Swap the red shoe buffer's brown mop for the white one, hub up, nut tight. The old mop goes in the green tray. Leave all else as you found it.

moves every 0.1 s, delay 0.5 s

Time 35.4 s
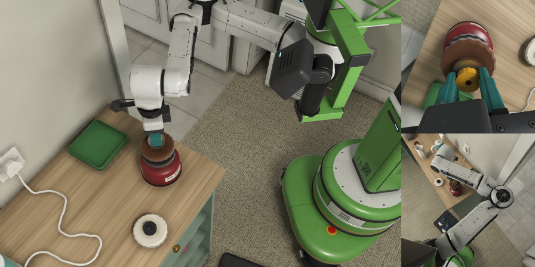C555 R470727402500600500537500407032e500677482

hold
hold
R499499499500500500510
R499499499500500500509
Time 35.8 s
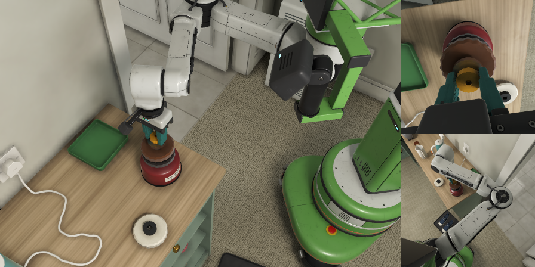C555 R470727402500600500593500464032e500679482

hold
hold
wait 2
R501500500500503500500
R501500500500523500500
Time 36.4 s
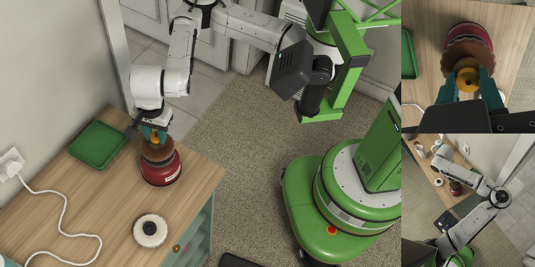C555 R470727402500600500595500470032e500679482

R501500500500544500500e501495502
R500499501500554500500
R500499501500556501500e501493501
R500500500500557501500
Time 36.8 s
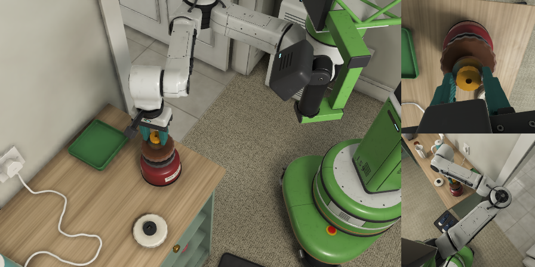C555 R470727402500600500595500470041e500679482

R500499499500557500500e501492501
R500499500500557500500
R500500500500557500500
R500500500500556500500e501494501
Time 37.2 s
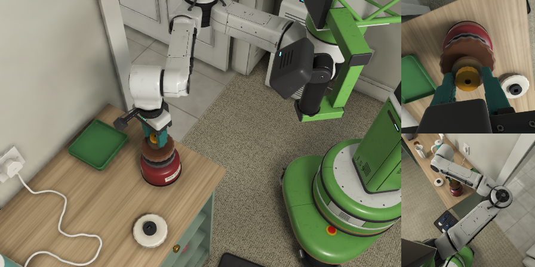C555 R470727402500600500559500419041e500677482

R500500500500556500500
R501499500500557500500e501491500
R501499500500557500500
R500499500500556500500
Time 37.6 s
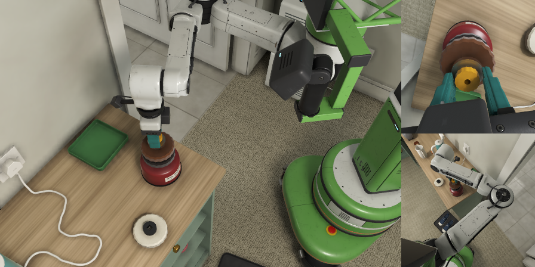C555 R470727402500600500479500402041e501675482

R500500500500556500500e501492500
R500500500500557500500
R500500500500557500500e501490499
R500500500500557500500
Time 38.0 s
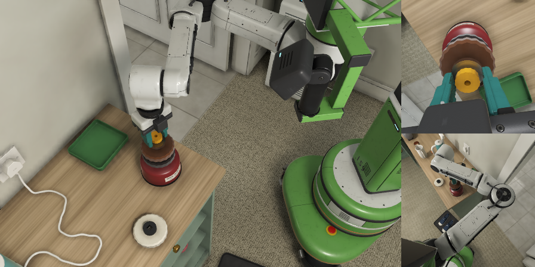C555 R470727402500600500413500451041e501671482

R501499500500556500500
R501499500500556500500e501492499
R500500500500557500500
R500500500500557500500e502488499
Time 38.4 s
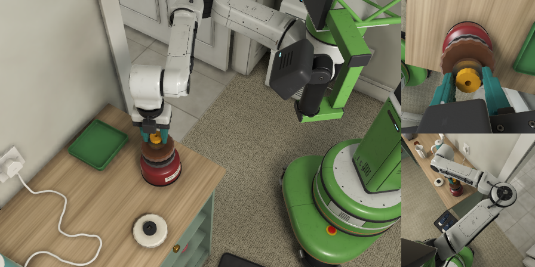C555 R470727402500600500405500531041e501668482

R500499500500556500500
R500499500500556500500
R500500500500557500500e502489499
R501500500500557500500
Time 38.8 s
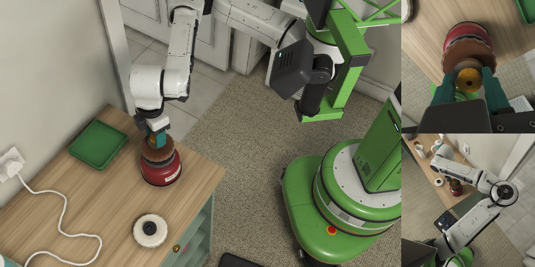C555 R470727402500600500460500592041e502665482

R501499500500553501460
R500499500500533501500e502492499
R500499500500512500500
hold
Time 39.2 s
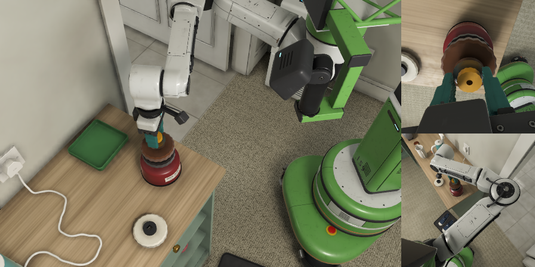C555 R470727402500600500541500591041e502660481

R500500500
hold
hold
hold
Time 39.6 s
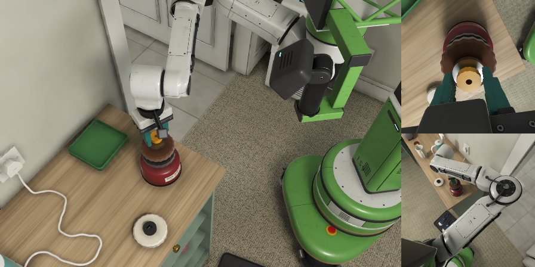C555 R470727402500600500586500551041e503656481

R499500500500477500500
R499500500500453500500e498510502
R499500500499443500500
R499500499499442500500e498512502
R499500499500443500500
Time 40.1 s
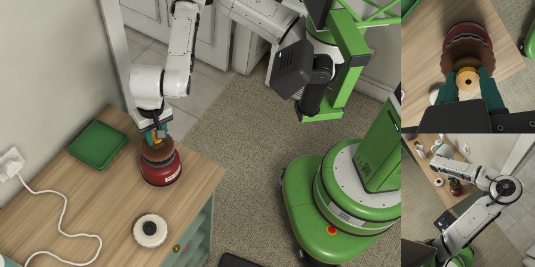C555 R470727402500600500586500551033e503656481

R499500499500443500500e498511501
R499500499500442500500
R499500499500442500500e498509500
R499500499500442500500
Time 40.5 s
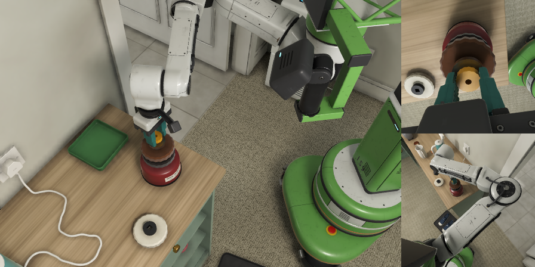C555 R470727402500600500539500592033e502661482

R499500499500442500500e498509499
R499500499500442500500
R499500498500442500500e498509499
R499500498500442500500
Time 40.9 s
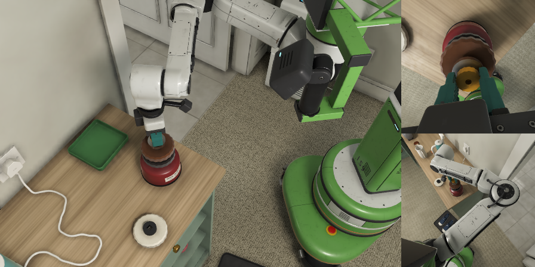C555 R470727402500600500458500591033e502665482

R499500498500442499500e498506498
R500500498500442499500
R500500498500442499500
R500500498500442499500e499508500
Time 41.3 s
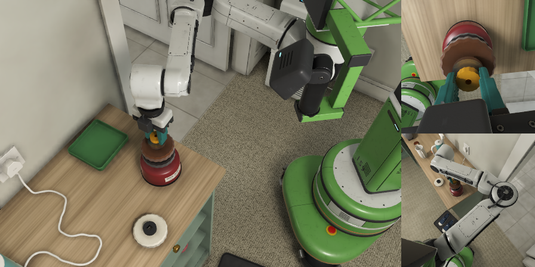C555 R470727402500600500404500529033e501669483

R500500498500442499500
R500500499500443499500e499505499
R500499499500443499500
R500499499500442499500
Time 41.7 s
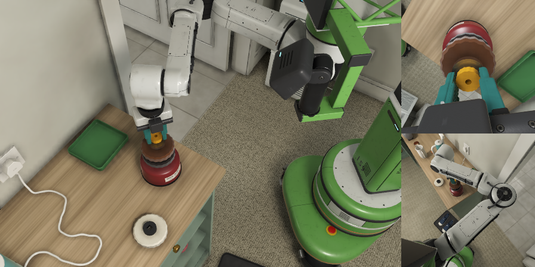C555 R470727402500600500415500448033e501673483

R500499499500442499500e499506499
R500499499500442500500
R500499499500442500500e499503498
R501500499500443500500
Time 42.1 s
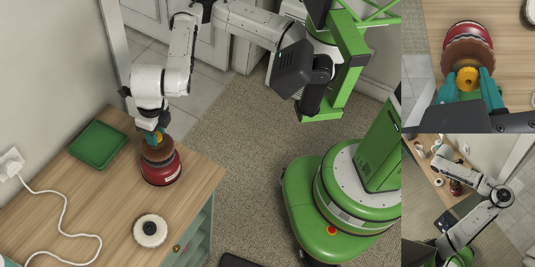C555 R470727402500600500481500402033e501675483

R500499500500448500500e500503500
R500498500500467500500
R500497500500487500500
hold
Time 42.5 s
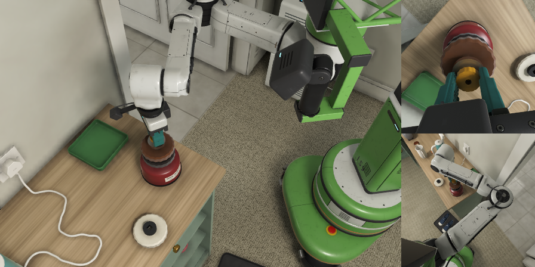C555 R470727402500600500562500421033e500677482

hold
hold
R500494500
R501489499500504500500
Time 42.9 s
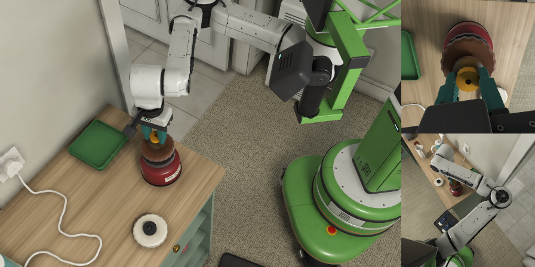C555 R470726402500600500596500470033e500678482

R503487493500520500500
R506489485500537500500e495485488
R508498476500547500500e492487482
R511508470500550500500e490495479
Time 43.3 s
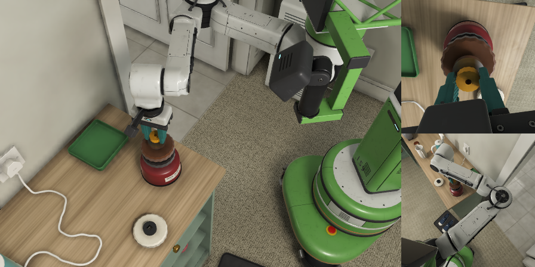C555 R470725402500600500596500471033e500678482

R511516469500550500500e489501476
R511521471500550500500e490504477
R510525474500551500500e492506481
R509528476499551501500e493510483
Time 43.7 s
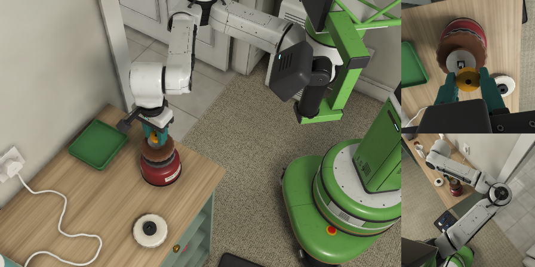C555 R472721396500600500573500431034e498673477

R507530479499551501500e493515482
R507532481500551500500e494517485
R506534485500551500500e495518485
R505535487500551500500
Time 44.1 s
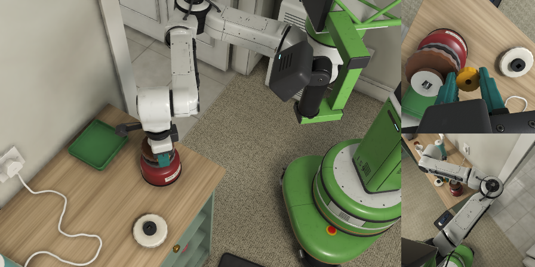C555 R477730383501600501507501400033e494674468

R503536490500551500500
R503537493500551500500
R502535495500550501500e501526495
R501531497500549501500e502523497
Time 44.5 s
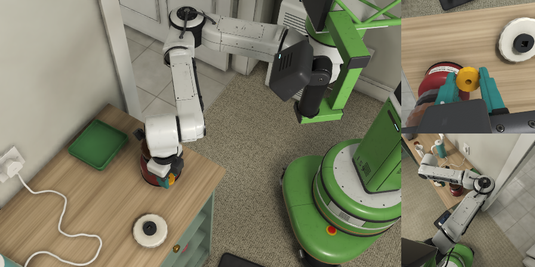C555 R480744375500600500437500423033e491681460

R501525499500541501500e502519497
R501519500500529500500
R500511500499515500500
R500506500
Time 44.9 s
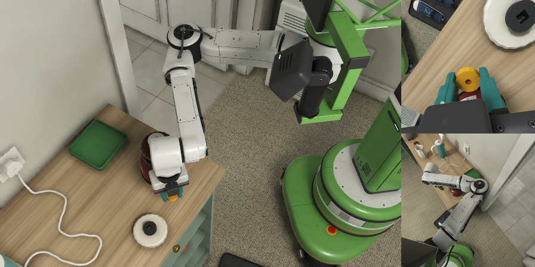C555 R481760372500600500401500487033e491692457

R500502500500501500500
hold
hold
R500500500
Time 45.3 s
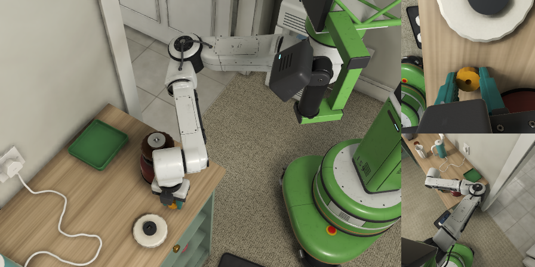C555 R481768371500600500405500531033e492699456

hold
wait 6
R500500500500500500512
hold
hold
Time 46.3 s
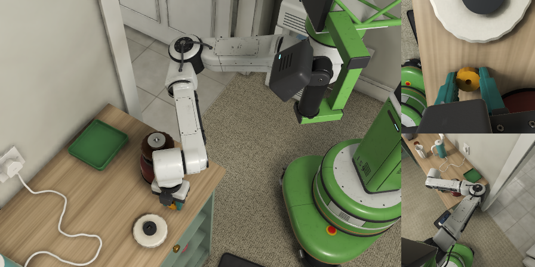C555 R481769371500600500405500532033e492700456

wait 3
R500497500
R500489500
R500480501500500500518
R500469502
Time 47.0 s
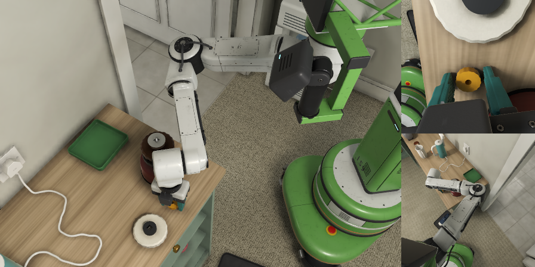C555 R481769371500600500405500532045e492700456

R500461503
R498454506e499471508
R497451511e500467510
R495451516
R493454520
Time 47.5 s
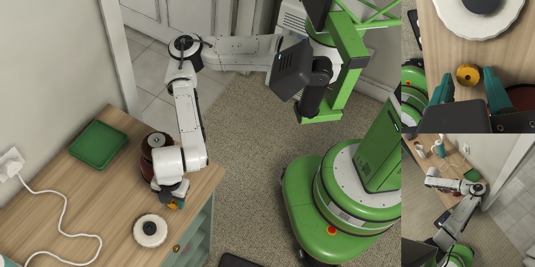C555 R481763372500600500405500532045e492696457

R491456525
R490461531
R488467536
R487474538e514483529
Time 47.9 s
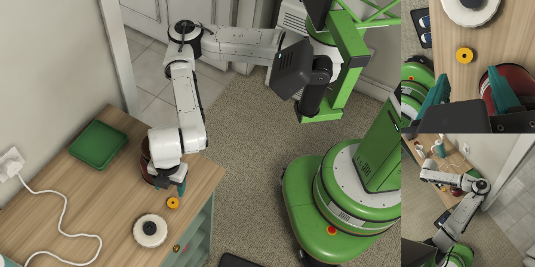C555 R480743375500600500405500532063e492683462

R488484535e513491526
R490493529e511497521
R493503519
R496506510
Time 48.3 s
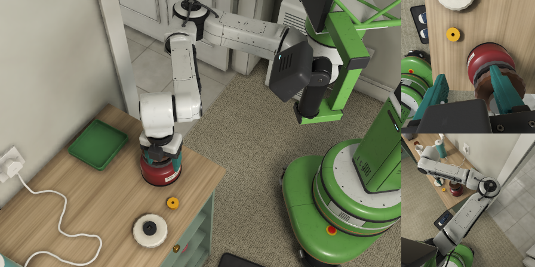C555 R476725387500600500405500532063e496675472

R499505504
hold
hold
hold
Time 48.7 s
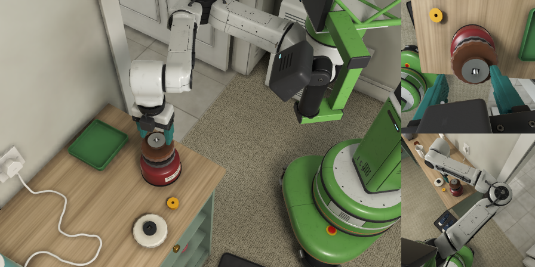C555 R471720401500600500405500532063e500673481

hold
hold
R500500499
hold
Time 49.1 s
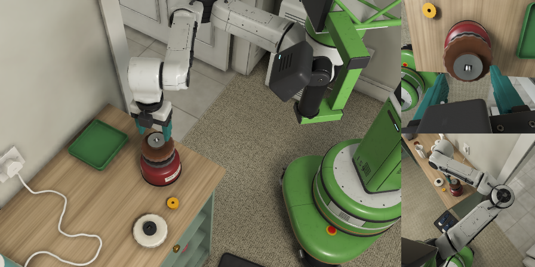C555 R470722402500600500405500532063e501674482

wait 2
R501506500
R501513500e500504502
R500517500
R500517500
R500515500
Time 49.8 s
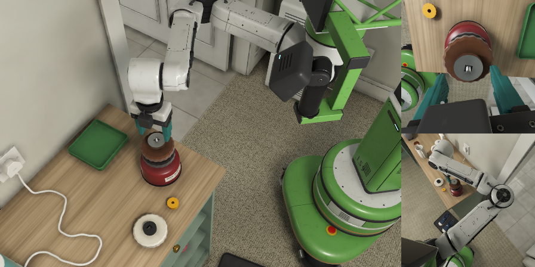C555 R470722402500600500405500532063e500674482

R500509500
R500504500
hold
hold
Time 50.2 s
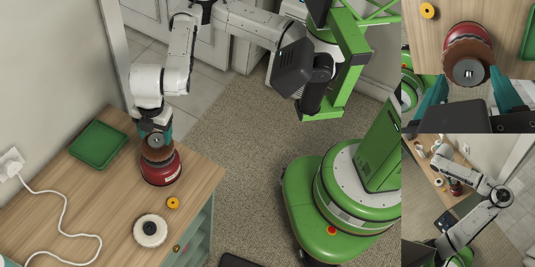C555 R470728402500600500405500532063e500677482

R500499500500500500460
R500499500500500500460
R500500500500500500460
hold
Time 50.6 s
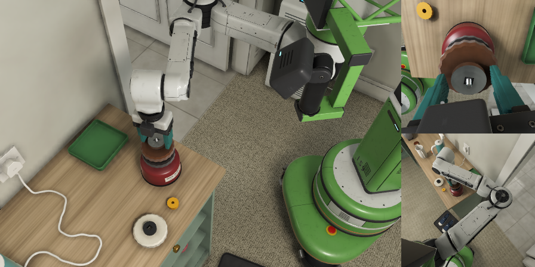C555 R470731402500600500405500532063e500679482

R501500500500500500460
R501499500500500500460
R500499500500500500490
R500499500500500500490
R500499500500500500490
hold
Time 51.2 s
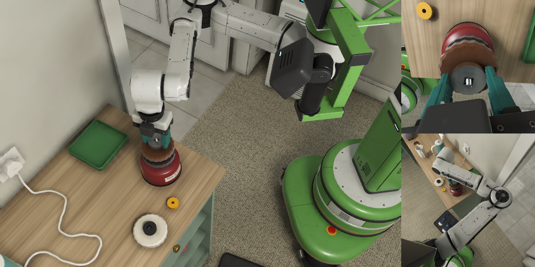C555 R470731402500600500405500532049e500679482

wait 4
R500492500
R500484500
R496475498
R489473495
R475489488e491492482
R462511482e486503472
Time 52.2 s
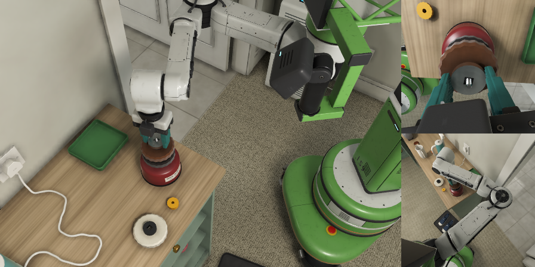C555 R470730402500600500405500532049e500678482

R458527480e485515469
R461534481e487520470
R465540483e489520473
R468545485
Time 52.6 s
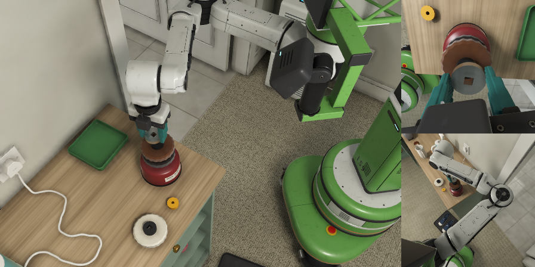C555 R467721400500600500405500532049e498673478

R472547487
R477549489
R483549492e498524481
R488546495
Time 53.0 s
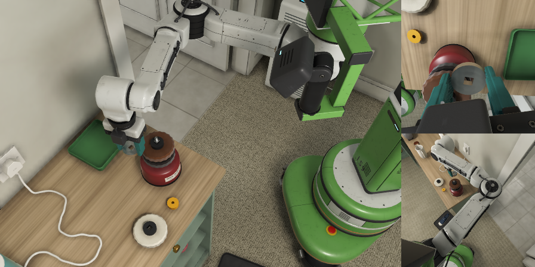C555 R450733392501600500405501532049e493680465

R494538497
R498530499
R500519500500500501500
R500510500
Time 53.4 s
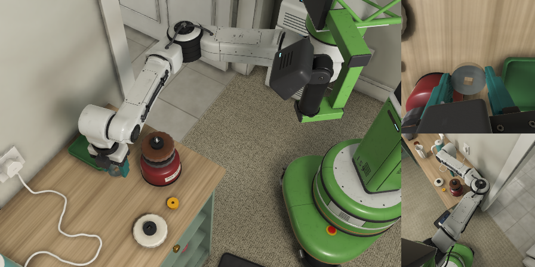C555 R439753387501600500405501532049e491691454

hold
hold
hold
R500500500500500500512
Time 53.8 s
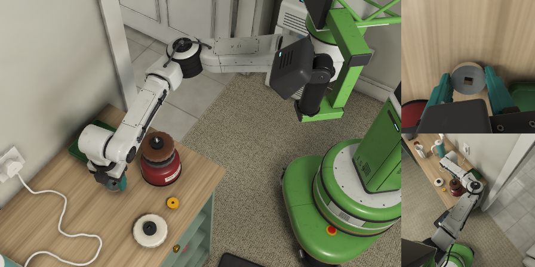C555 R436768386501600500405500532049e491698451

hold
hold
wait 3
R501494500500500500491
R501485500
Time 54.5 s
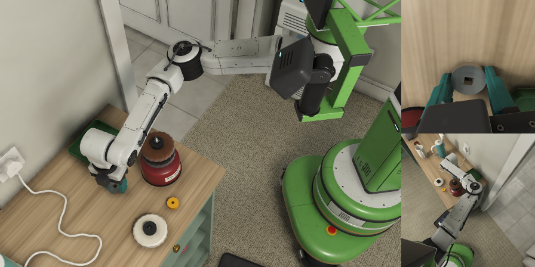C555 R436769386500600500405500532049e491699451

R502474501e498484505
R504465502e498478508
R508458504e500478513
R513454507e502477518
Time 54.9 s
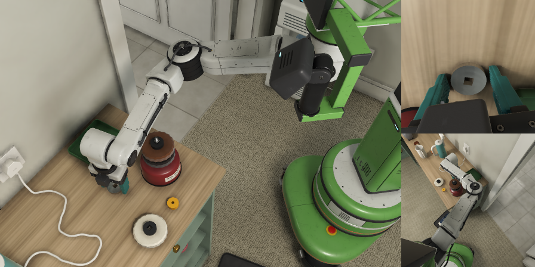C555 R436769386500600500405500532061e491699451

R519453509e503474521
R524455511
R529459513
R532461515
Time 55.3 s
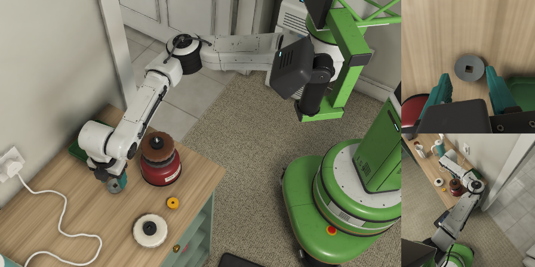C555 R438757386500600500405500532052e491691455

R535465516
R537468518e512480527
R536475517
R532483515
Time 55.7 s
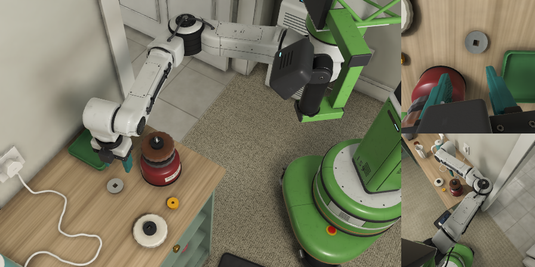C555 R446738390500600500405500532052e493681465

R524493511
R516501507
R508504504
R503502502
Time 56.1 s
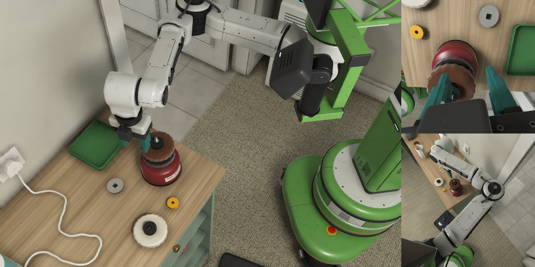C555 R461723398499600500405499532052e498673477

hold
hold
hold
R500505500
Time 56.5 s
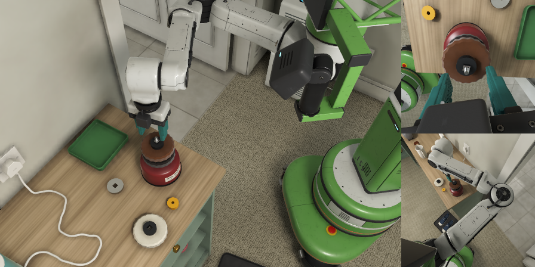C555 R470721402500600500405500532052e500673482

R501511500
R501517500
R500520500
R500519500e500510501
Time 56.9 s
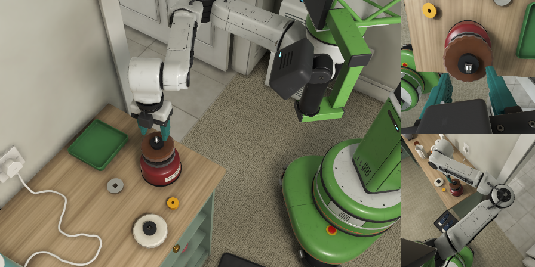C555 R470721402500600500405500532052e500673482

R500516500e500505500
R500512500
R500508500
hold
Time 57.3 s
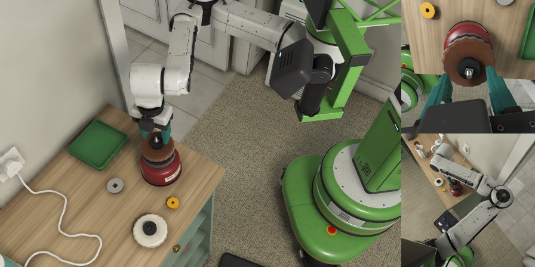C555 R470728402500600500405500532052e500678482

hold
hold
R501500500500500500460
R501500500500500500460
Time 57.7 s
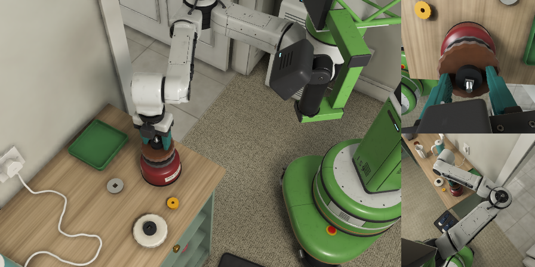C555 R470734402500600500405500532052e500680483

R500500500500500500460
hold
R500500500500500500460
R500500500500500500462
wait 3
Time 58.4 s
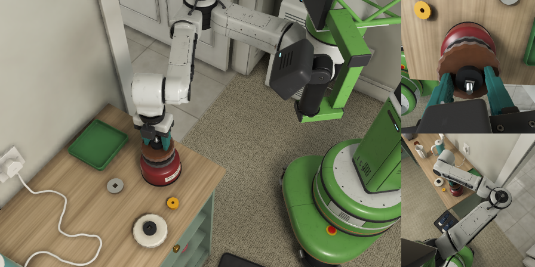C555 R470734402500600500405500532038e500680483

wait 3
R501492500
R501483500
R500473500
R499466500
R490464504
R479469509
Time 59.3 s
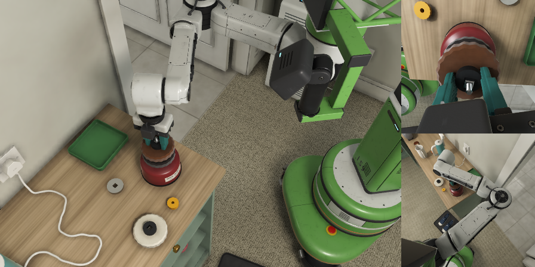C555 R470734402500600500405500532037e500680483

R465487515e499491497
R457506517e498502497
R454520518e496512495
R455525518e495516493
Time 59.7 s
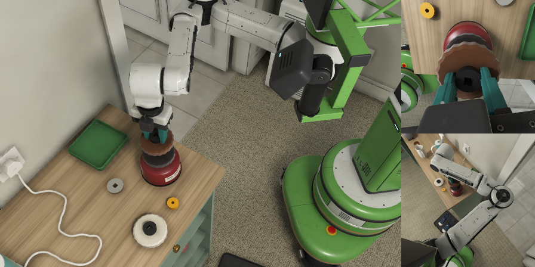C555 R470722402500600500405500532037e500673482

R456528517e494515490
R458531517
R460533517
R461535515
